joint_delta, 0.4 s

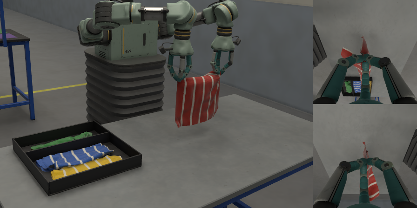R joints 112 19 -103 71 -106 112 44, 577 -111 277, 0 -1 -100, -86 50 0, 0, tips 0 -4 146, 6 9 146, -8 1 140. L joints 111 18 -101 70 -107 114 43, 578 108 275, -1 1 -100, 86 51 -1, 2, tips 0 4 146, 3 -9 146, -13 -5 144. Torso joints 395. Base. Camera 1596 -993 655, -75 57 -34, 59 80 4

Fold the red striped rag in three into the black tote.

R499495497485499500490523t500523483i471478474m519493486 L499495497486499499491522t500476483i474522474m526512482 B500500500
